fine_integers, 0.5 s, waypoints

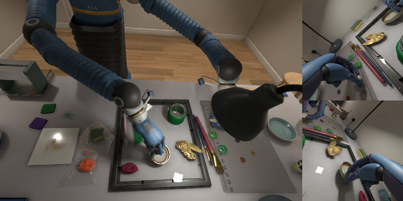R 919 381 798, 8 8 -99, 73 67 11, 0, tips 14 33 144, 24 47 142, 7 50 142, -10 36 58. L 785 659 792, -4 -1 -100, -98 -18 4, 17, tips 14 -25 144, 24 -53 142, 6 -62 142, -9 -36 58. Camera 1150 332 1358, -63 6 -77, 1 100 7
91898,38091,79764,12497,28383,1656,46,1391,3285,14374,2449,4710,14220,689,4952,14211,-954,3569,5792,78482,65903,79166,23868,-19935,-344,1736,1421,-2518,14435,2354,-5346,14177,551,-6162,14154,-949,-3565,5799

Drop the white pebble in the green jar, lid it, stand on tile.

86046,33299,88524,13822,28132,5910,0,1690,4888,14273,2191,3871,13835,589,4154,13811,-953,3577,5794,77755,60182,86806,25414,-18104,-179,287,1562,-4144,14410,2212,-4588,13878,586,-5427,13889,-952,-3568,5791
